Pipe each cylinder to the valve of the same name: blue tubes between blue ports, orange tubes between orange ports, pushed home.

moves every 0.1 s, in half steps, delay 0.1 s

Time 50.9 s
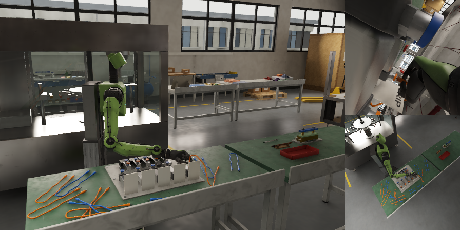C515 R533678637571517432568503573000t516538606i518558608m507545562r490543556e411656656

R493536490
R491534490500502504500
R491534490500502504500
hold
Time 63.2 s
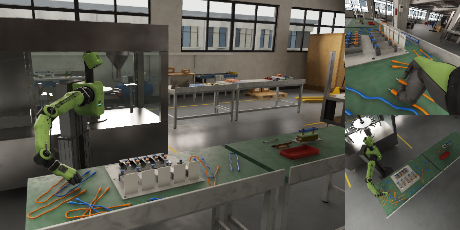C515 R373689589518590541591500459009t517530606i518564608m507544574r490540566e324605633

R486524498500514504500
R494512499
hold
hold
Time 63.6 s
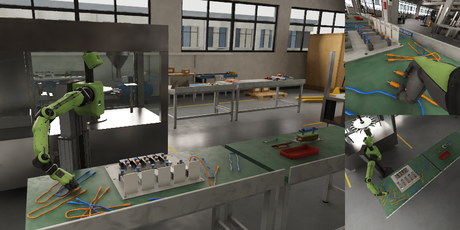C515 R371693589519590540587503451009t517530606i518564608m507544574r490540566e323607634

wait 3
R504504502500502500500
R505506504
R506508507499502497500
R506508507
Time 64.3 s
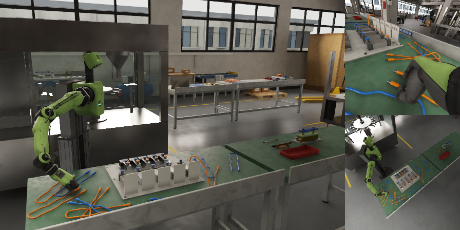C515 R372694590520590539587503450009t517530606i518564608m507544574r490540566e322607634

R506508507
R506508507499500497500
R506508507499502497500
R505508504
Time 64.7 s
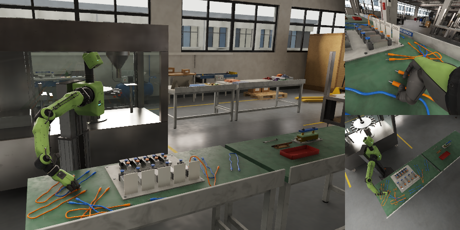C515 R373696591522590538586500450009t517530606i518564608m507544574r490540566e321608635

R505508504497502501500
R504510506
R502510505497502501500
R502508505
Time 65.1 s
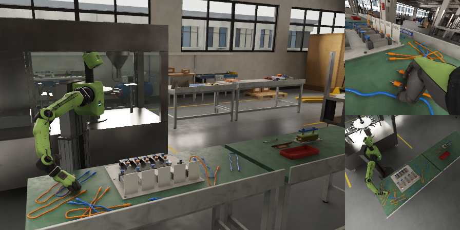C515 R374698592522590537586500448009t517530606i518564608m507544574r490540566e321609635

R505508504497502501500
R503508503497502503500
R501508503497502503500
R500508500497502503500
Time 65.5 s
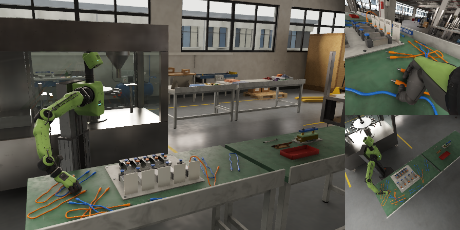C515 R374700593521591535585500447009t517530606i518564608m507544574r490540566e321609635

R500506500
R500506500497502501500
R500506500497502501500
R500506500497502501500
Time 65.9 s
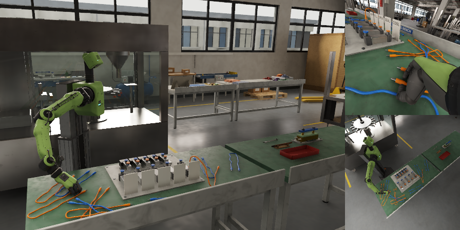C515 R374702593521592533584500446009t517530606i518564608m507544574r490540566e320609635

R500508500497502501500
R501506503497500501500
R500500500500500500500
R502502501
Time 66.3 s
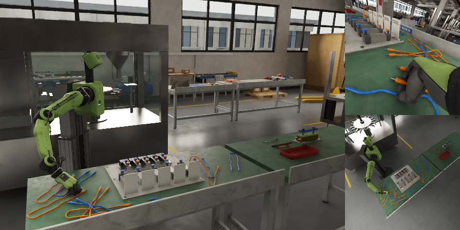C515 R374702592520593531584500445009t518530606i518564608m507544574r490540566e320609635

hold
Rt499500500
hold
hold
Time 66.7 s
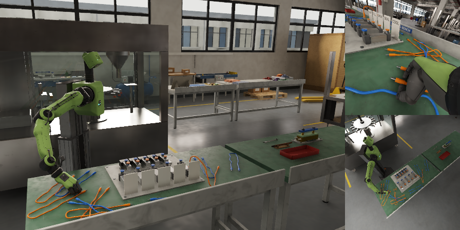C515 R374702592520593531584501445009t518530606i518564608m507544574r490540566e320609635

R500502500
R500502500501498498500t500504500i501496500
R499504502t500505500i501495500
R498504504i501495500
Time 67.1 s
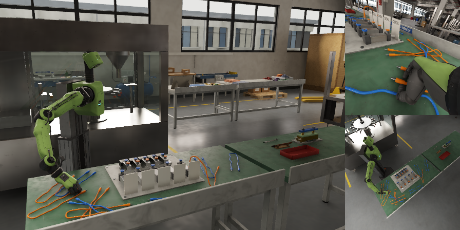C515 R374702592520593532584501446009t518530606i518564608m507544574r490540566e320609635

R498504504t499500500i500495500
Ri500495500
Ri500499500
Rt501512495i502490494m500500499r500500498
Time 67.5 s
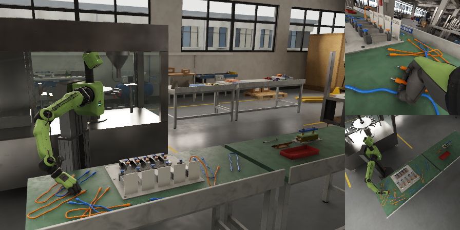C515 R374702593520593532584501446004t518531606i518557608m507544574r490540566e320609635

Rt502524487i504481486m500500497r500500497
Rt504530480i506476480r500500497
Rt504529480i506477481m500500497r500500497
Rm500500497r500500497
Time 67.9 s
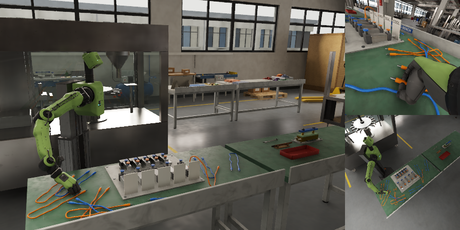C515 R373703593520593532584501446000t518534605i519554606m507544571r490540564e320610636

Rt503529480i506476480m500500497r500500497
Rm500500497r500500497
Ri506475479m500500497r500501497
hold
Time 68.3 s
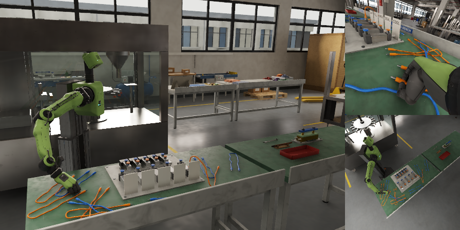C515 R373703593520593532584500446000t519535606i519555607m507544567r490540559e320610636

R504494502503496499500t503529479m500500497r500501498
R504478502507492499500
R506458501515488496500
R514436504521486492500t504525482i506476481m500501498r500501498
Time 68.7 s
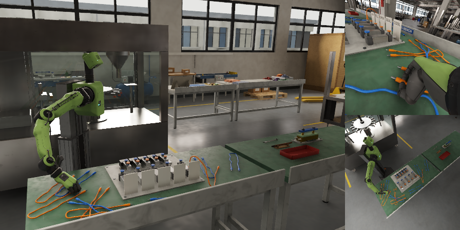C515 R374701593520592535586501448000t518536606i519555608m507544564r490542557e321609635

R523420508524484486500t503522486i505479485m500501497
R529408509524482480500t502518489i504482488r500501498
R533404510524482480500t502517490i504483489m500501499r500501499
R531400514523482482500t502520487i505480486
